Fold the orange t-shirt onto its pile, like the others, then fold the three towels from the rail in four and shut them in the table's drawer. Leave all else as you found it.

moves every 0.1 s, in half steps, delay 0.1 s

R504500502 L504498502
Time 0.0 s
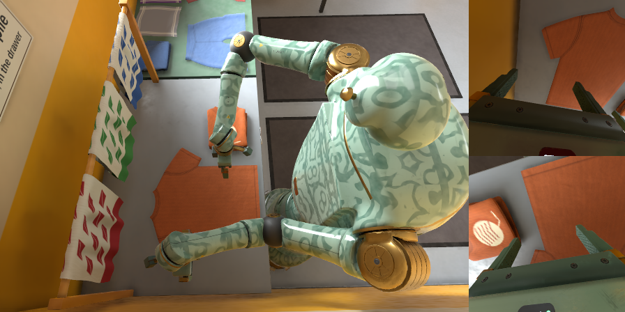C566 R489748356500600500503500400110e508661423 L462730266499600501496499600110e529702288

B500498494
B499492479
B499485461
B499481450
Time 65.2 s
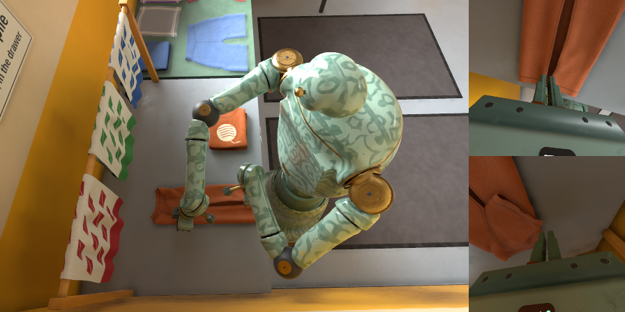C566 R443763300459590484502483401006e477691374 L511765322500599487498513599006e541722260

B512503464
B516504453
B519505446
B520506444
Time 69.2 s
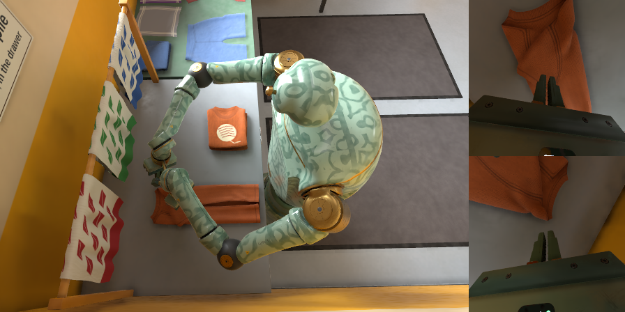C566 R421756344474594477420466451006e472694422 L444760317494600495555507583006e500720270

R504500500487524490500 L465498480511518505500
R504502500490526489505 L467498481509518504500
R504502500490528487500 L469498482509518504500
R505502498489528486504 L472498483509518504500
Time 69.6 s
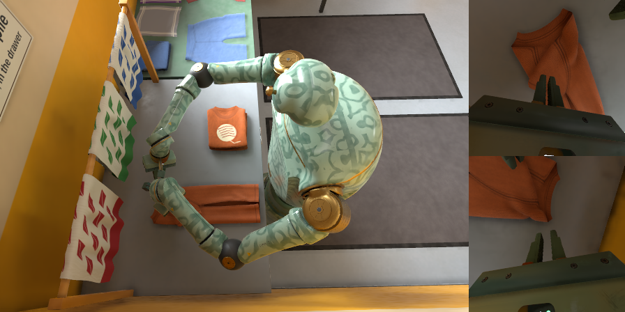C566 R421757344477594474409470470015e472696422 L435760313491600504566503575006e501721270

R506502496490526489500 L474498484509518504500
R505504498490526489504 L476496485509516504503
R504504495490526489500 L481496488508516506500
R502504495490524489503 L484498486510516507507
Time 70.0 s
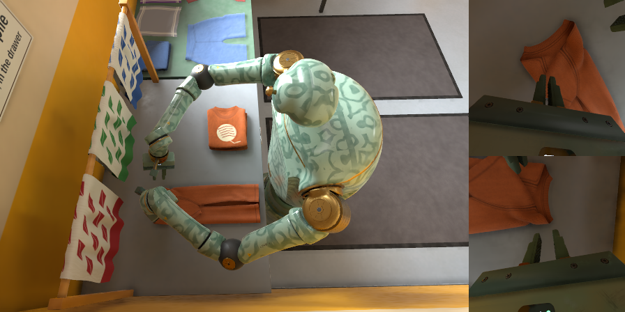C566 R421757343480593470403477492023e473699422 L429760310490599512575500566008e500720269

R505504493491524490500 L487500485510514507500
R505506493491524490504 L488500488512512507507
R503506493491522492500 L489502491512512507500
R503506493491522492503 L491504492511512509506
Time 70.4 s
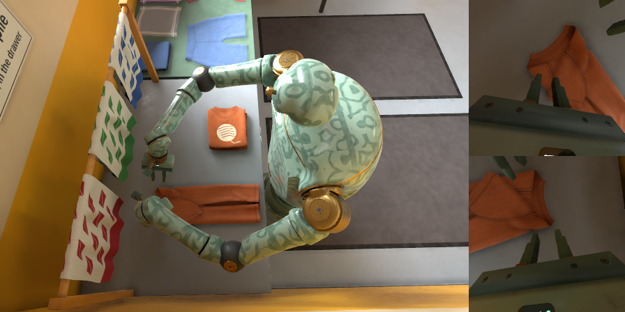C566 R421758342482593468402484508030e473701421 L426760307487597520581499559022e501721268

R505506493491520490500 L492502492509510508500
R505506493493520490500 L495502491509510508505
R503506493492518492500 L495502491510510507500
R504506491492516492505 L496504494510508507504
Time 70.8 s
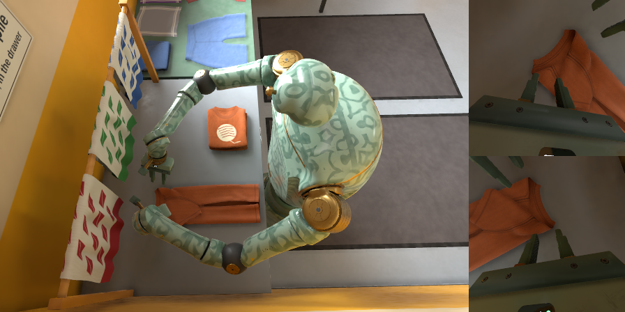C566 R420759340483592465403491524033e474704420 L423761306483594529585499552033e503722266

R503506493494516493500 L498504495508508506500
R505504493493516495500 L500504496507508505504
R505504493493514495500 L500502496507506505500
R504506495495512496500 L502502496507506505500
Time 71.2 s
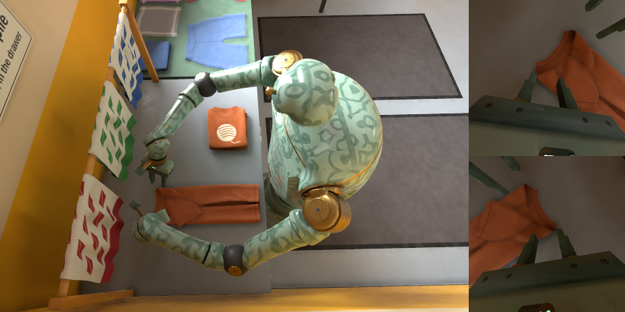C566 R420761338483591462407498536038e475706419 L421762304482592535589500546041e504723265

hold
R504500500500502500500
hold
hold
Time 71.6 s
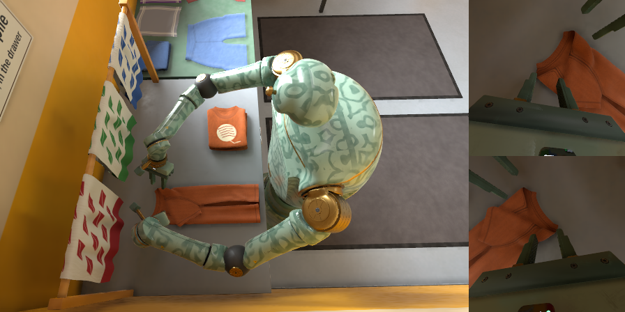C566 R420761337483591461408500540038e475706419 L421763304481591538590500545041e504723265

L504498500
hold
hold
R505498502
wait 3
R504508500 L505504502
R506516496499498497500 L504512506501500498500
R508522492 L503518508502502496500
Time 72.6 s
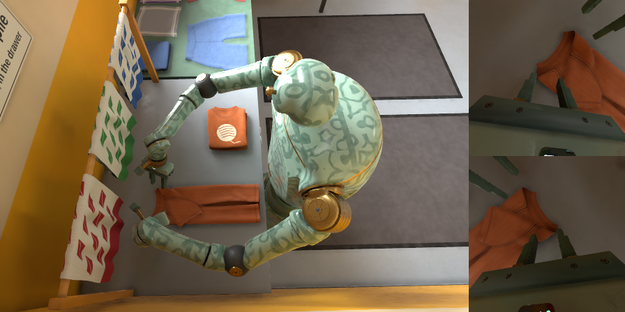C566 R420762337483591461408500539038e475707418 L421763304481591538590500544041e504723266

R506526492499498497500 L503520508503502497500
R507530490498498495500 L505524509503500497500
R507530490 L507524510502500496500
R506528492499500497500 L505524509502502496500
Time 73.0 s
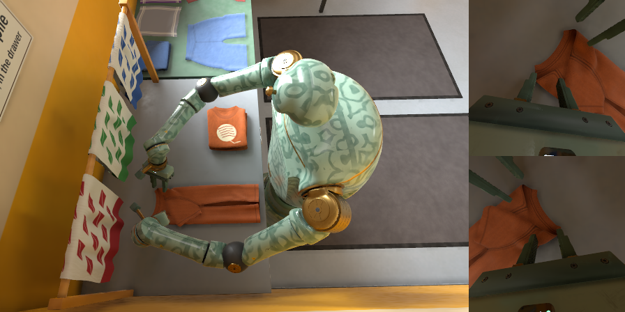C566 R420768335487591460408504538038e476710414 L420769306485591540590496543041e503724269

R506526492499498497500 L505522509
R508522492499498497500 L508518508501500498500
R509516495 L508512506501500498500
R507508499498500499500 L507504503
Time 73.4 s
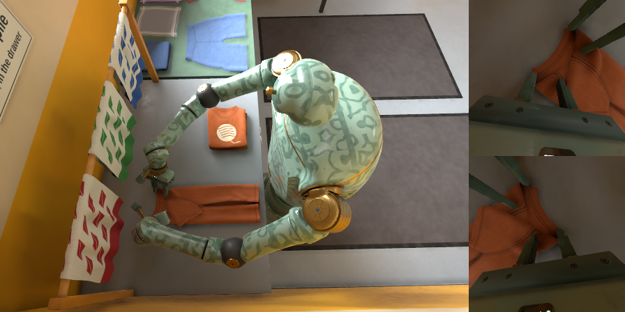C566 R420774333490591459407506537038e477712410 L420774308487591541590494542041e502724272

L506500501
hold
hold
hold
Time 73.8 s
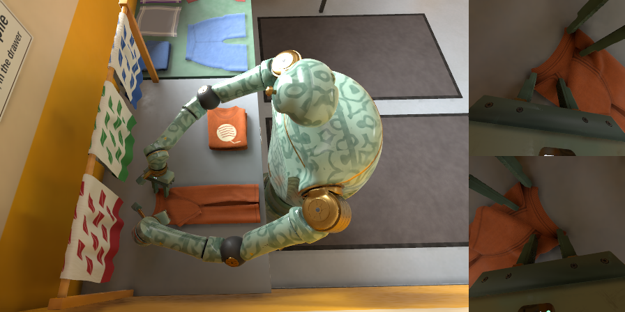C566 R420775332490590458407507537038e477712410 L420774308487590541590493542041e502724272

hold
L507496503
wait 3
R506500501
R506502501 L505498502
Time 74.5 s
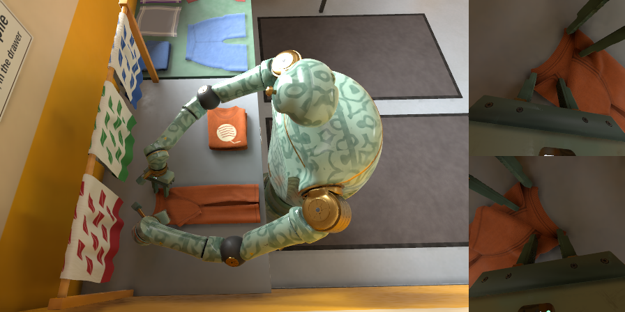C566 R420775332490590458407507537038e477712410 L420774308487590541590494542041e502724272

R506504501 L505500502
R506504501 L507500503
R507504499 L507502503
L507502505
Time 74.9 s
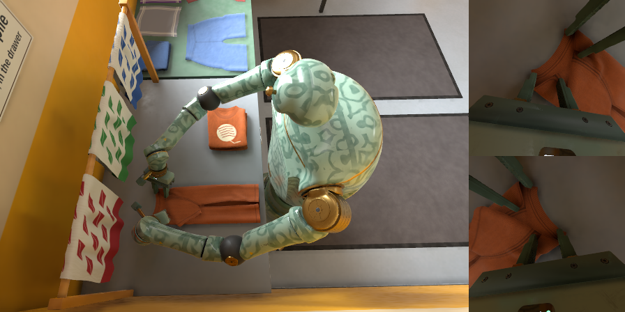C566 R420776332490590458407507537038e477712408 L420775309488591541590493542041e502724273

R508504501
L507498503
L507500503
R506504501 L507502503
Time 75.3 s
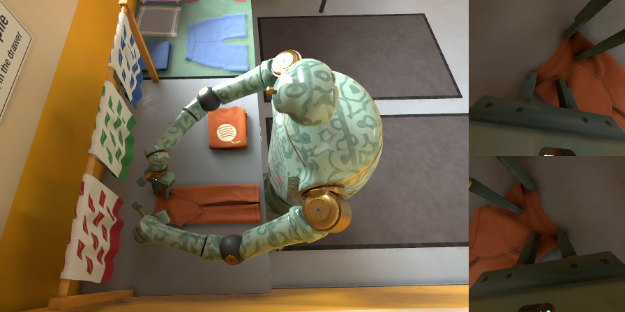C566 R420776331490590458407507537038e477713408 L419776309488591541590493542041e501724274

L507502503
hold
hold
R505506502 L507500503
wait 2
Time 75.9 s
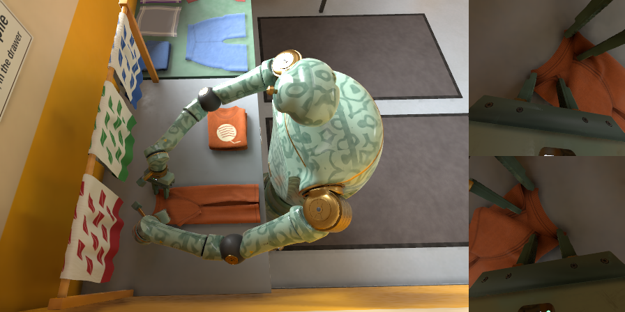C566 R420776331490590458407507537038e477713408 L419776309487590541590493543040e501724274

R508506501502500501494 L509500504500502500492
R511506500 L511502505
R513504501501500498490 L513502506502502501493
R513504499 L515500506
R511506500500500500494 L515500506500502500493
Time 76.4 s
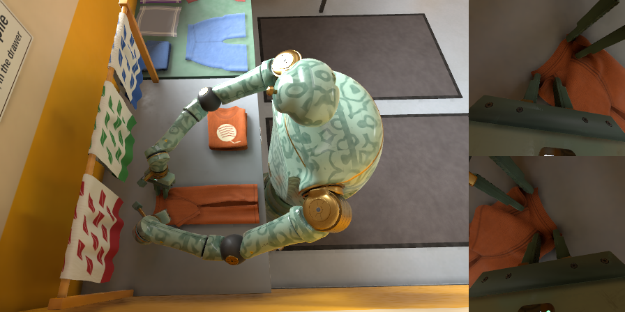C566 R421776331490590458407507537025e477713408 L420776309487590541590493542026e502724273

R513506499 L515500506
R513506501502500501493 L513500506499500502493
R515506500 L513502506
R514506502500500500495 L514504504500500500495
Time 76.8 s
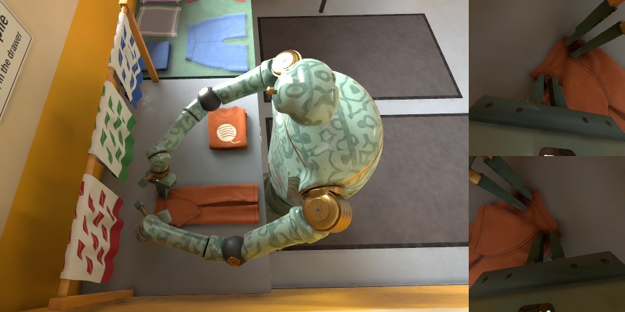C566 R422776330490590458407506536013e477713409 L422776310487590541591494542013e503726272

R514506502 L512504503
R511506500 L510504502500500500495
hold
L508506501
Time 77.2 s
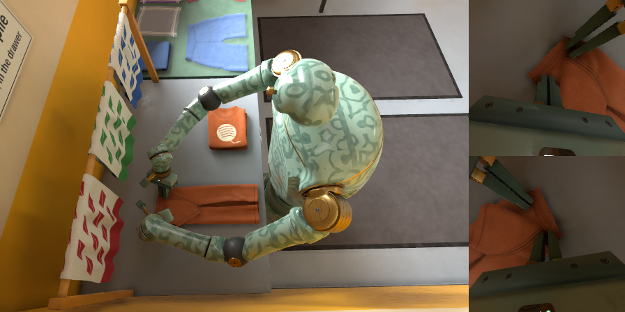C566 R423776330490590458407507536008e478713409 L423775311487590541591494542003e504726272

hold
hold
R508508501
hold
R508506501
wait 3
L506508501
hold
L509506500
hold
L506506501
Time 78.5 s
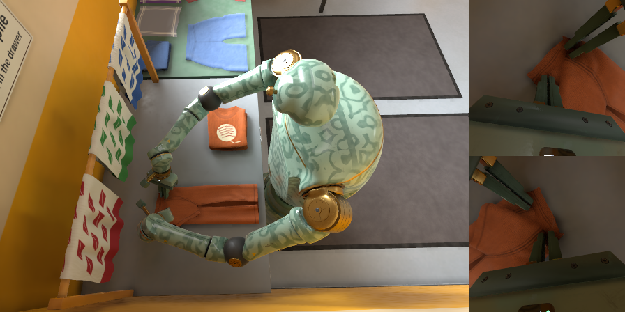C566 R423776330490590458407507536008e478713410 L423776311487590541591494542003e504726272

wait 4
R508508501
hold
L506508501
R507506503
L506506501
R506508501
hold
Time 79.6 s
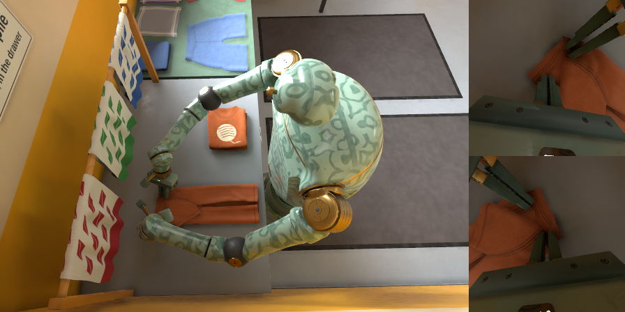C566 R423776330490590458407507536008e478713410 L423776311487590541591494542003e504726272

L507506499
R505506502
hold
hold
L506508501
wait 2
R506508501 L506506501
hold
R507506503
hold
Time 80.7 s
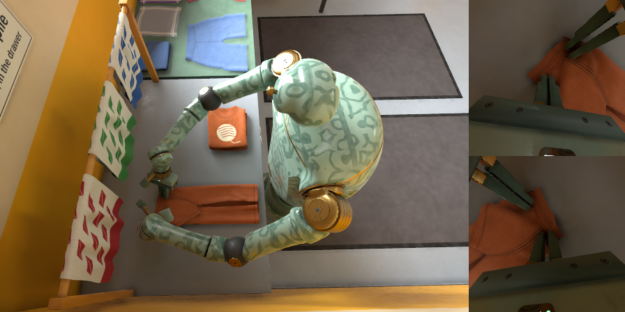C566 R423776330490590458407507536008e478713410 L423776311487590541591494542003e504726272

hold
R506508501
hold
R507506503
hold
hold
R506508501
hold
R507506503
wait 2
R506508501
hold
R507506503
L506508501
hold
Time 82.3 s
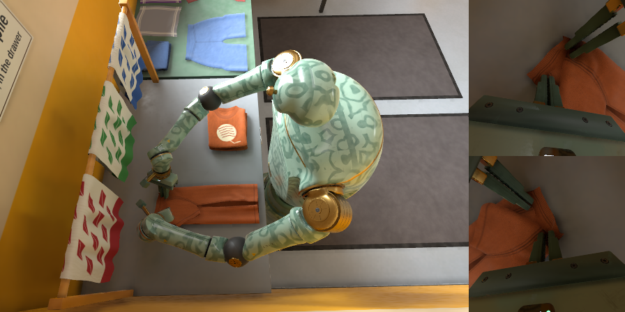C566 R423776330490590458407507536008e478713410 L423776311487590541591494542003e504726272

hold
R507498503 L509498500
R509488504 L510488498
R508478506 L512480497
R511472505502500501500 L514472497
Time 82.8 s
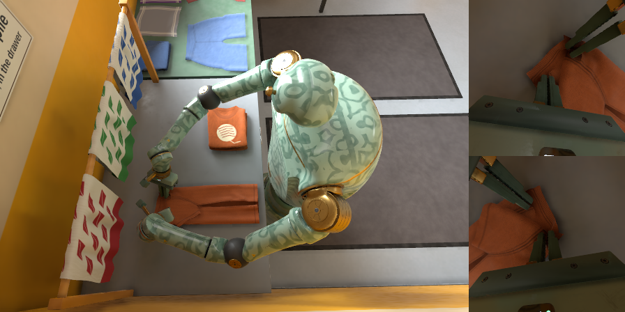C566 R424774331490590458407507536007e477712411 L423774311487590541591494542003e505727270

R515470505504500502495 L516470498499500502500
R517472505505498504500 L516472498497502503500
R519476506507494505500 L519476497494506504500
R522478505508492506500 L520476498491508505500
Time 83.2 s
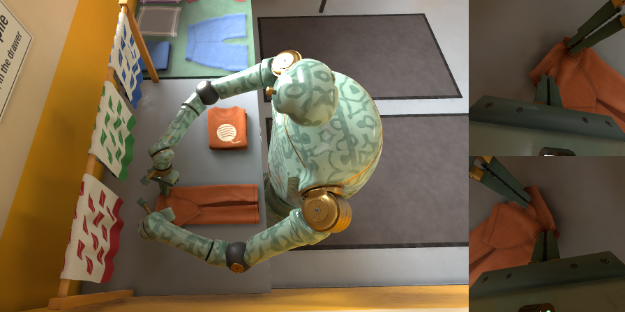C566 R427767331488591461406503534004e476709414 L427767310486591538592498539003e506726267

R524478504510492507500 L525478498490508507500
R524482504509494508500 L527482499490508507500
R524486504509494508500 L524486500491506505500
R527490503508494506500 L522488499493506506500
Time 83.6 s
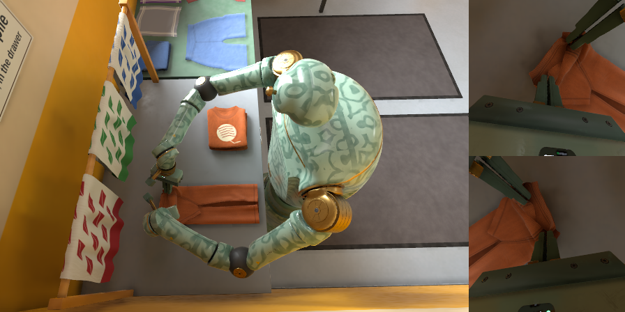C566 R430764332485593466405496530004e474706416 L431764310484593533594504535003e508727263

R525492502507494503500 L522490499494506504500
R521496503507496503500 L522494501495504502500
R514498502 L514498502497502503500
hold
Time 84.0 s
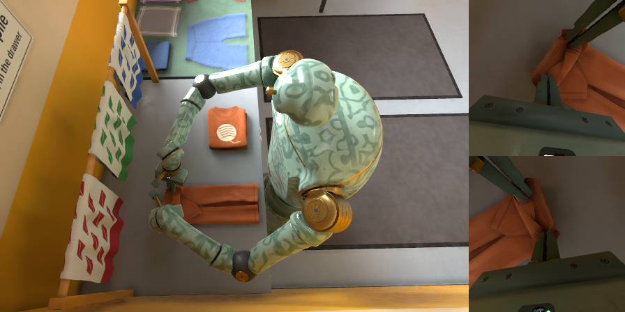C566 R434762332484594470404492527004e474704416 L434762310482594530595508532003e510727261

hold
hold
hold
L504498500500500500500
R505502502
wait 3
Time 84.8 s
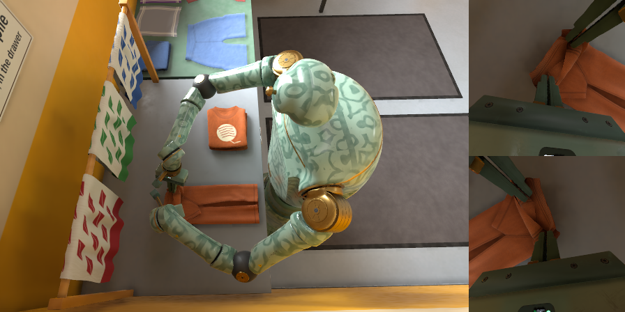C566 R434763332484594470404492527004e474704416 L434762310482594530595508532003e510727261

R510492502496496500500 L507492499496502498500
R514484502491494500500 L512482499493506495500
R518478504489492500500 L517474501492508494500
R521474503488490497500 L519472502490508493500
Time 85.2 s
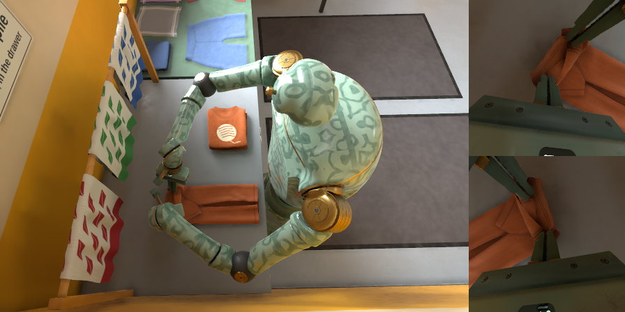C566 R436760332485592464403494524004e474704420 L436759310486595527596506528003e508725261

R521470503486488498500 L520470500488508493500
R522468501486488498500 L522466501488510493500
R523470503486490498500 L522466501489510491500
R522472501486490498500 L520470500489508491500
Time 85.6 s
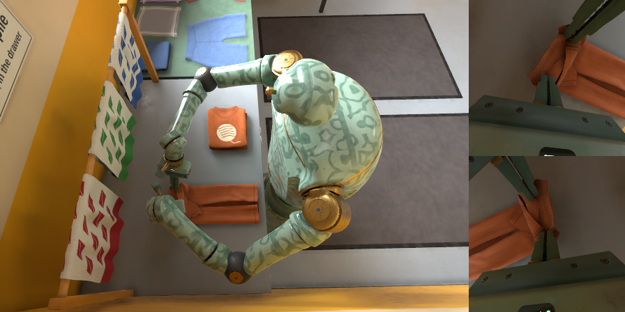C566 R440753333490588454401497516004e475704426 L440752310493598519598503521003e504719260

R519478502488490497500 L518474499490508493500
R514482502492492499500 L513478499491506496500
R511490500 L509488500
R506496501498500499500
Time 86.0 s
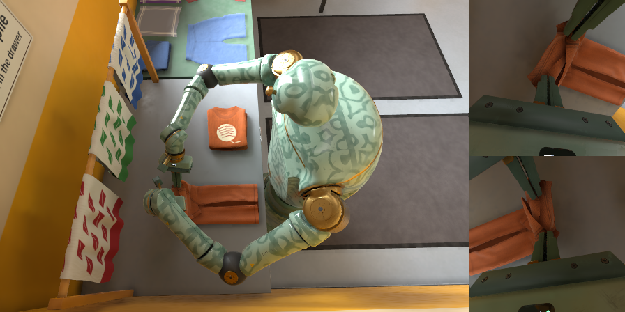C566 R442749333494585447401499511003e476705430 L442748310497599513599500517003e501714260

hold
hold
hold
B498500500
B491501500
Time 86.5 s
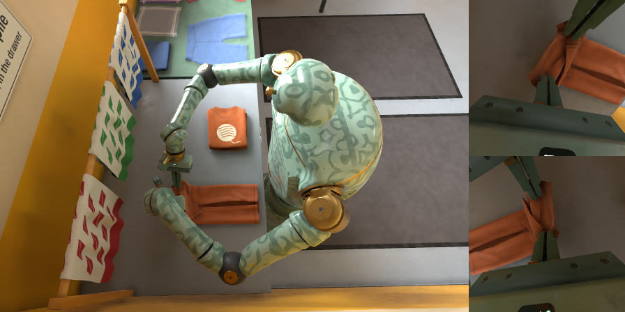C566 R442749333494585447401500511003e476705430 L442749310497599513599500517003e502714260

B478502500
B464503500
B450503505
B441496515
